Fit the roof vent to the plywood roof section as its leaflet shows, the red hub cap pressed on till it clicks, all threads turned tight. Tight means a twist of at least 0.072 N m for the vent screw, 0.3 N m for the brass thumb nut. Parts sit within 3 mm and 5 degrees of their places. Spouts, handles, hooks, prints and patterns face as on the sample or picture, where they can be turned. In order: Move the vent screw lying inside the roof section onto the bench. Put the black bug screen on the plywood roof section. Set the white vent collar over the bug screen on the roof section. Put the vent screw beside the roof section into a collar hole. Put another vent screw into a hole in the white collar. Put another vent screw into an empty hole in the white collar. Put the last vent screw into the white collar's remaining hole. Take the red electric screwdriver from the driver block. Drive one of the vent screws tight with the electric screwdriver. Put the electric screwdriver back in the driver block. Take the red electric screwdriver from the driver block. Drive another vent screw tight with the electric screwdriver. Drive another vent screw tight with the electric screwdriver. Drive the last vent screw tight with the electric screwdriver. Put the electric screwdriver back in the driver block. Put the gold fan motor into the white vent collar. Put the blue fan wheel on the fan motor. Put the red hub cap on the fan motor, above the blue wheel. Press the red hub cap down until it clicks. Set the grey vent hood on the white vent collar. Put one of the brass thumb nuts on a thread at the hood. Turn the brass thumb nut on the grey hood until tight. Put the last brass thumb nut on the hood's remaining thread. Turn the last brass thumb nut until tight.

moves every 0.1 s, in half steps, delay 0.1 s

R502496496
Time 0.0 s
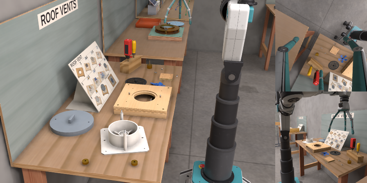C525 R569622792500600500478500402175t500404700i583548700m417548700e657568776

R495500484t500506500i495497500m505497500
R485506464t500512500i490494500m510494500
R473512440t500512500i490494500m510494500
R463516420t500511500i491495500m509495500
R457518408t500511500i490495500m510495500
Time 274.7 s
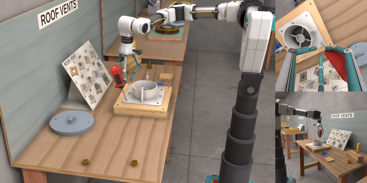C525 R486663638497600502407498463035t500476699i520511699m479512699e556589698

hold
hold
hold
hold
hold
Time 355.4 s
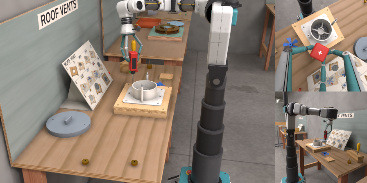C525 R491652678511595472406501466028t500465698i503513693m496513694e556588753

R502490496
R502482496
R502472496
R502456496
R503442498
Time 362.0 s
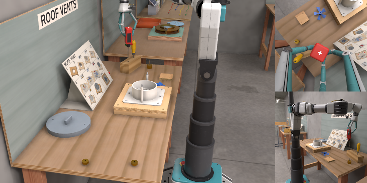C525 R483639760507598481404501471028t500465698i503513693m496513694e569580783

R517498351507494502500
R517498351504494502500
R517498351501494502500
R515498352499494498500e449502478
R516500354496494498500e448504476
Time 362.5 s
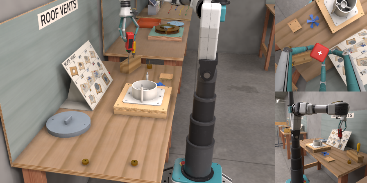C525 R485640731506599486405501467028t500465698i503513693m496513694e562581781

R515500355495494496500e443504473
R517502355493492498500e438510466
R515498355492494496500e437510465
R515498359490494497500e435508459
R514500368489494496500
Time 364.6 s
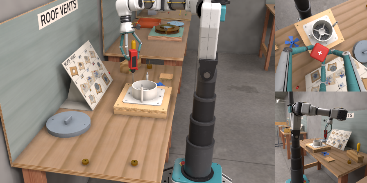C525 R491649677513595473408502460028t500465698i503513693m496513694e539589767

R502506496
R503504498
R503502498
R502502499
hold
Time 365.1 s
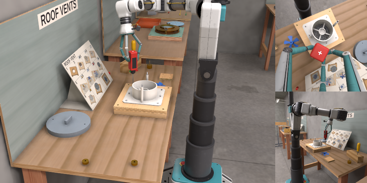C525 R491651677513595473408502460028t500465698i503513693m496513694e539590767

R500500497
hold
hold
R503498498
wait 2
R502498499500504500500
R502498499500506500500
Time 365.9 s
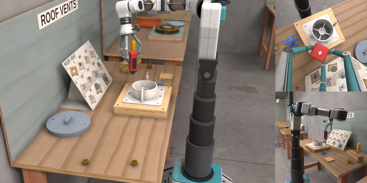C525 R491652677513595473408501460028t500465698i503513693m496513694e540590767

R502498499500510500500
R503498498500510500500
hold
hold
hold
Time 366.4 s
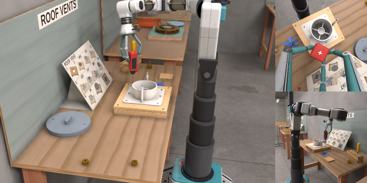C525 R491652677512595472406501465028t500465698i503513693m497513694e541591767

hold
R502498499502504499500
R502498499502508499500
R502498499502510499500
R502498499500510500500
hold
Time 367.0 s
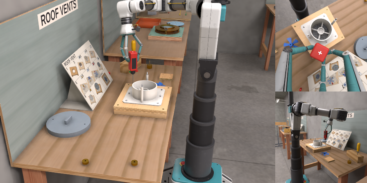C525 R491652678511596472405502469028t500465698i503513693m497513694e541591768

hold
hold
hold
R502498496500494500500
R501498494500488500500
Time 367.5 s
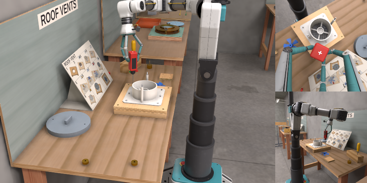C525 R491652678510595472405501470028t500465698i504513693m497513694e541591768

R501496494500488500500
R502494496502492499500
R502488496
R503480498
R502472496
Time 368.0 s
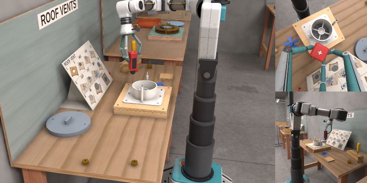C525 R491652677512595473407502464028t500465698i503513693m497513694e540591767

R500468497
R500474497
hold
hold
hold
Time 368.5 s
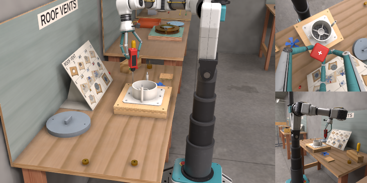C525 R491647677512595473407502464028t500465698i503513693m497513694e539589767

hold
R502476506504500502500
R500460520509500506500
R498458554512502506500e528468524
R495470591514502505500e549470539
R491482619512504503500e565476547
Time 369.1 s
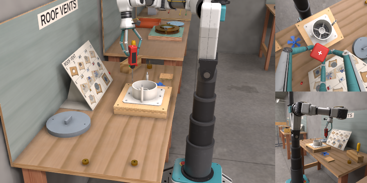C525 R490643681510597476407501465028t500465698i503513693m497513694e540586768

R490490632511504504500
R488490636511504504500
R490490634510504503500
R490490637508504501500
R488492636507504502500
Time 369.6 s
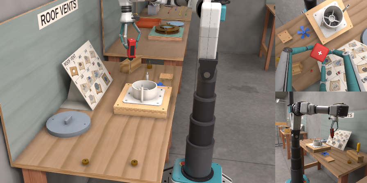C525 R488641707507598483406501467028t500465698i503513693m497513694e553582777

R490492637504504502500
R490492637503504500500
R490492637500504500500e549492519
R490492637499504498500e538490514
R488492638496504498500e534490512
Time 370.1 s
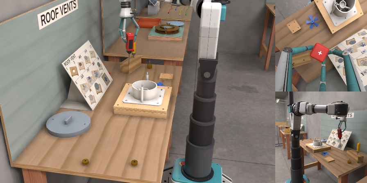C525 R485641739506599484405501470028t500465698i503513693m497513694e566581782

R488490638493504498500
R490492637493504498500
R489492633492504496500
R490498614492504496500
R492506590492502496500
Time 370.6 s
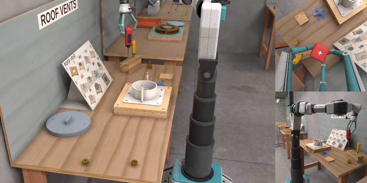C525 R482640764507598479404501472028t500465698i503513693m497513694e569580783

R497518557490502497500
R499526528490500497500
R502520509493500498500
hold
hold
